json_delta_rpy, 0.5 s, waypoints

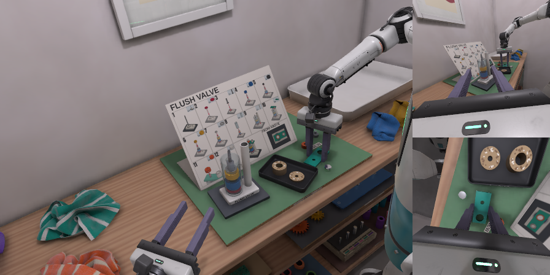R 363 -299 26, -1 0 -100, 98 -20 -1, 42. L 503 191 176, 15 -99 0, -99 -15 0, 60. Base. Camera 162 523 682, 53 -65 -55, -83 -54 -15

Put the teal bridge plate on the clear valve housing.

{"right": {"position": {"x": 12.6, "y": 21.2, "z": 62.0}, "rotation": {"roll": 0.1, "pitch": -0.1, "yaw": -3.0}, "grip": 0.30}, "base": {"forward": -0.1, "left": 0.0, "turn_left": 0.0}}
